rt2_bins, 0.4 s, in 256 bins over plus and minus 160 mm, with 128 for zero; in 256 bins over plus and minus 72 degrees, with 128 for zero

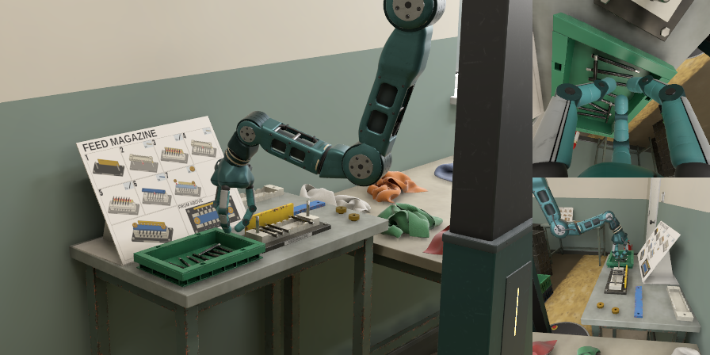R 473 117 77, -4 13 -99, -98 17 7, 17, tips 0 -17 152, 15 9 153, -14 8 153. Base. Camera -785 1507 707, 61 -74 -27, -77 -64 0

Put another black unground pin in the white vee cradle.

0 149 148 118 116 121 154 226 128 128 128 128 128 128 128 128 128 128 128 128
